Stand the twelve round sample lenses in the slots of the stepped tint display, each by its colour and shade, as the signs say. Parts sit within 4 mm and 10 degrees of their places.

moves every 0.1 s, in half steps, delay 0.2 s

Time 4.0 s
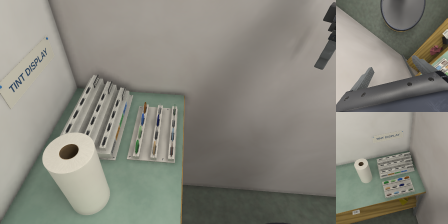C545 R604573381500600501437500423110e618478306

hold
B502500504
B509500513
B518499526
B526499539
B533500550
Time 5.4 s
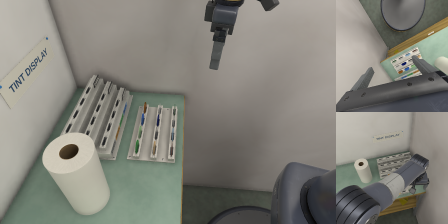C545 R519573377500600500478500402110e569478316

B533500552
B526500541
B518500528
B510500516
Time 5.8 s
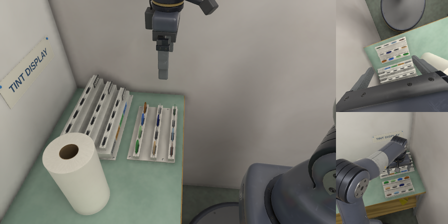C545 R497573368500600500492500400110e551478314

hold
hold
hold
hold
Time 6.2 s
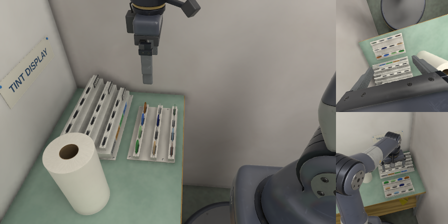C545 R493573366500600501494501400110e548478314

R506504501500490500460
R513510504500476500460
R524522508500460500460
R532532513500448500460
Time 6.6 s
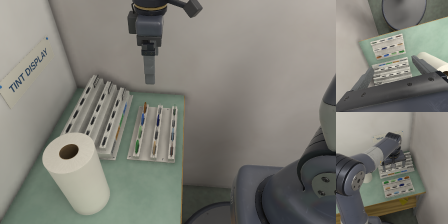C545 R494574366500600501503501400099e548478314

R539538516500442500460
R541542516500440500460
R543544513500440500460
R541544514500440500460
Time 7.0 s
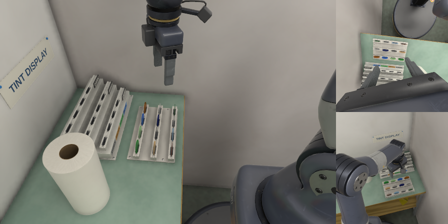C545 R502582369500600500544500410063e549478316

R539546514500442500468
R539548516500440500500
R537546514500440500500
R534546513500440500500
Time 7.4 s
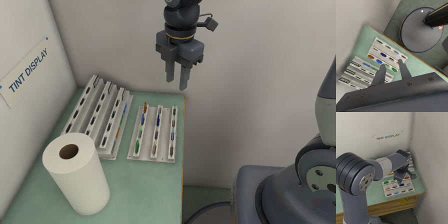C545 R510593373500600500579500439027e548479321

R532546511500440500500
R528542510502444500500
R519530507502456500500
R513518504500470500500
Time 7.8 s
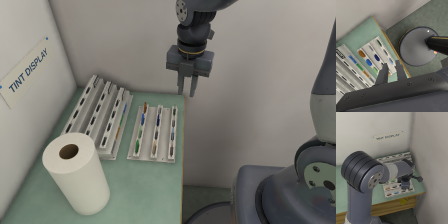C545 R517603375500600500598500479022e547482328

R506508501500484500500
hold
hold
hold
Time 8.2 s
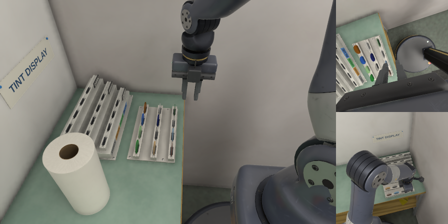C545 R519606376500600500600500494022e547483329

hold
R497504505
R494512511
R486524525
R475538545
R468556556
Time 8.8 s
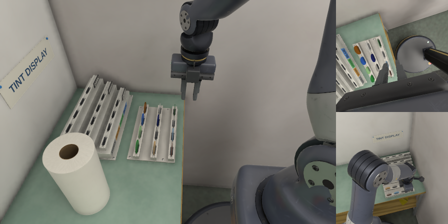C545 R518608378500600500600500493022e545485333

R467568558
R473578549
R486580527
R493568509
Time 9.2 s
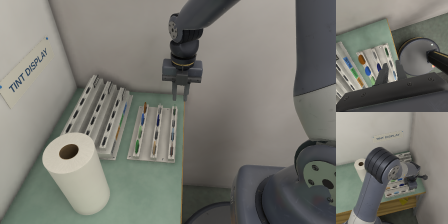C545 R511621390500600500600500493022e536497348

R498548502
R500524500
hold
hold
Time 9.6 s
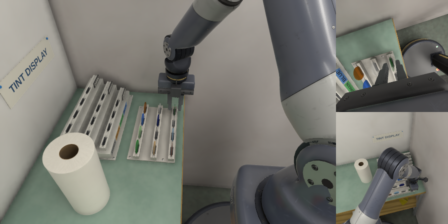C545 R510634392500600500600500493022e532504354

hold
R500500500500500500478
hold
hold
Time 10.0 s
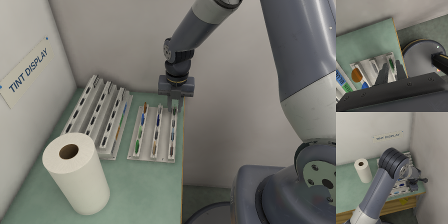C545 R510635392500600500600500493018e532504354

R502498498
hold
hold
R502490500
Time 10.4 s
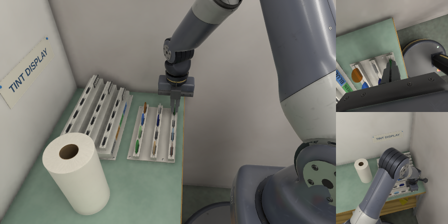C545 R510635392500600500600500493002e532504354

R502472500
R491452497
R475438496
R452430493
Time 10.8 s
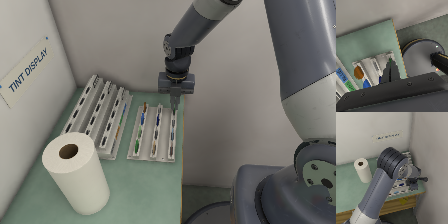C545 R509629392500600500600500493002e534501351

R434428492
R421428490
R420430490
R416438491
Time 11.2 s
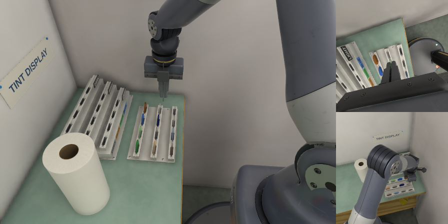C545 R496614390500600500600500493002e531495343

R417460489
R421482490
R420494490
R420500490
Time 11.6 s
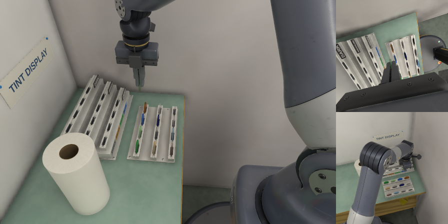C545 R477604388500600500600500493002e525497339

R420500490
R420502490
R420504490
R421510490
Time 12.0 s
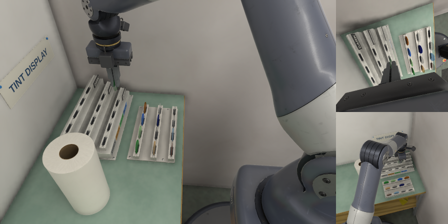C545 R459604386500600500600500493002e515504339

R420520490
R425526490
R438528492
R457524495
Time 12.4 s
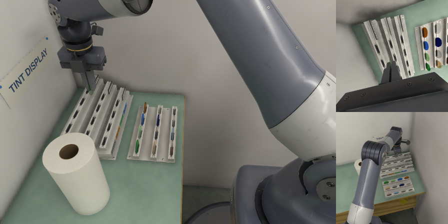C545 R440609384500600500600500493002e504515340

R479518497
R498506498
R502502500
hold
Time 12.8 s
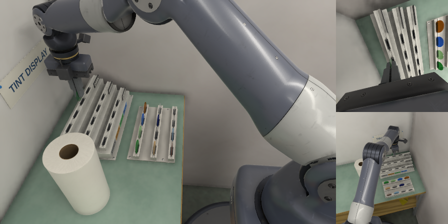C545 R436612384500600500600500493002e500521340

hold
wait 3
R504496497
hold
R504496499
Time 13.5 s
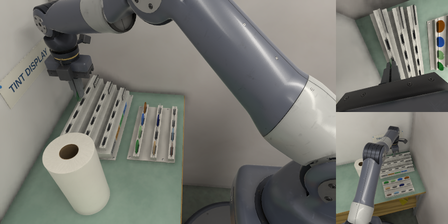C545 R436613384500600500600500493002e500521340

hold
R502498500
hold
R504500499
R506500499
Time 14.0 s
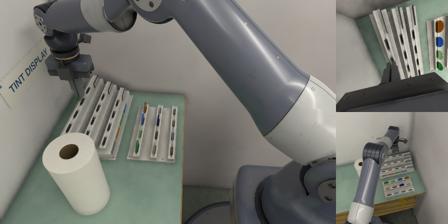C545 R436612384500600500600500493002e501521340

R506502499
R504506497
R502510498
R502510500
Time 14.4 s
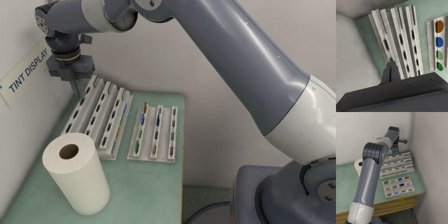C545 R437613384500600500600500493002e501521340

R502510500
R502510500
R502508500
hold
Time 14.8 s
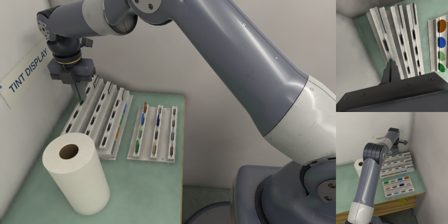C545 R436616384500600500600500493002e500522341

hold
R502498500500500500512
hold
hold
hold
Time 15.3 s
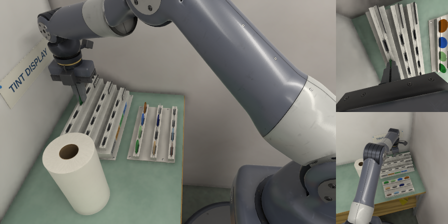C545 R436616384500600500600500493006e500522341

R502496498500500500509
R502478498
R502458500
R512448500
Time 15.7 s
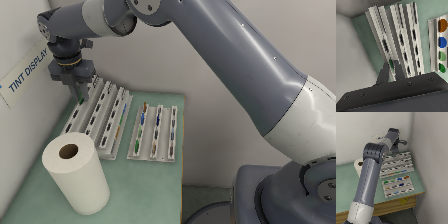C545 R437616384500600500600500493023e500521341

R528450498
R554466495
R576488494
R592496493
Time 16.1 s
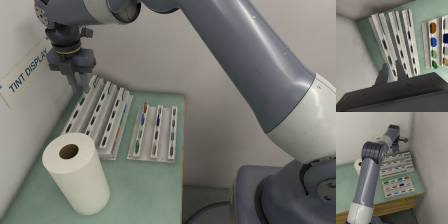C545 R440606383500600500600500493023e506513339

R594498491
R598508493
R598520493
R596530493
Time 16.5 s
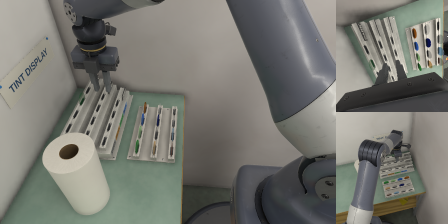C545 R460605382500600500600500493023e517501337

R596538491
R596542493
R598542493
R596542493
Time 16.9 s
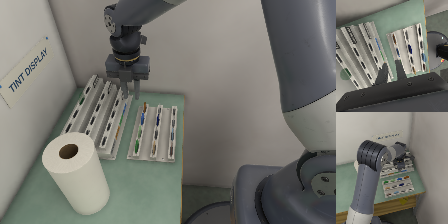C545 R481613380500600500600500493023e526496338

R594542491
R580542493
R562542494
R536542496
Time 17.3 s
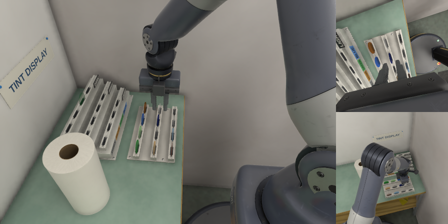C545 R502623379500600500600500493023e532495342

R514540498
R504534499
R500522500
R500510500
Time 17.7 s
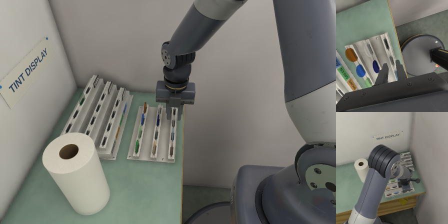C545 R509632378500600499600500494023e531499347

hold
hold
R502498500500500500477
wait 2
R500500498
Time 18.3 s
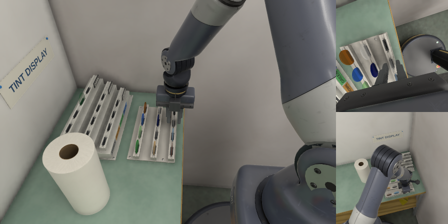C545 R509634378500600500600500493023e530500348

hold
hold
hold
hold
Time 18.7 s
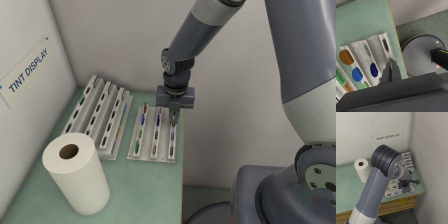C545 R509634378500600500600500493002e530500348

R500496500
R500480500
R500458498
R491438495
R476424492
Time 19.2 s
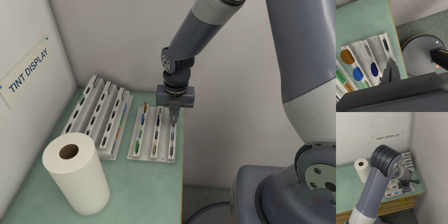C545 R509631378500600500600500493002e532497345

R453432483
R433446474
R418468468
R414490467
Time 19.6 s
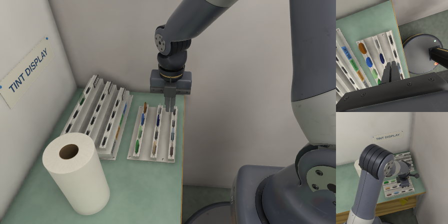C545 R501616375500600500600500493002e533490335

R412500467
R416502467
R414500467
R414500467
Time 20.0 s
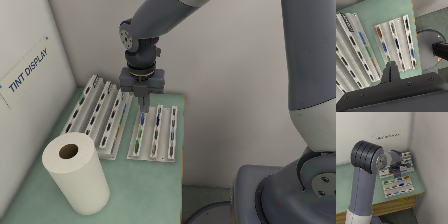C545 R482614368501600500600499493002e523493331

R412500467
R414500467
R418502468
R425506471
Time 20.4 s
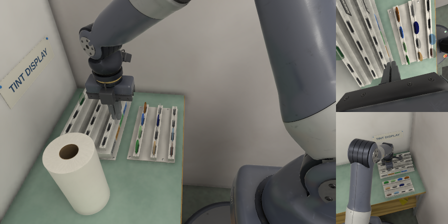C545 R462614361501600500600499493002e513499328

R444514479
R463520486
R485512494
R496504499
